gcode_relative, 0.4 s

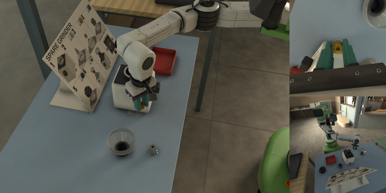R 757 482 139, 0 -1 -100, 45 89 -1, 24. Camera 424 1096 981, 30 -58 -75, -89 -46 0

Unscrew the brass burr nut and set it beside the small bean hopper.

G91 G1 X-9.5 Y10.1 Z-82.0 A-0.2 B0.1 C-21.2 S12.9
